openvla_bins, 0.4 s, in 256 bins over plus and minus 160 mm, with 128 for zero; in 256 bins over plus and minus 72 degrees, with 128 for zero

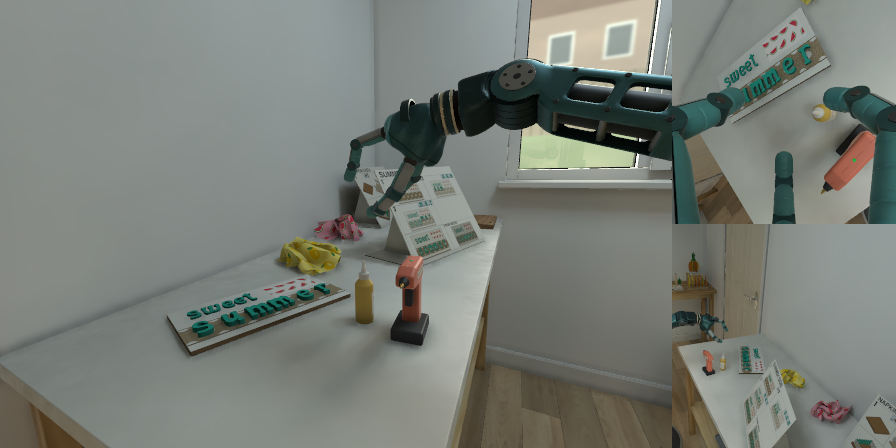R 61 -53 535, -49 67 56, 74 66 -13, 76, tips 0 -46 152, 40 23 152, -40 23 152. Base. Camera 287, -3 -98 -19

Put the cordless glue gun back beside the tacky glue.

128 130 128 128 128 128 132 128 128 128 128 128 128 128 128 128 128 128 128
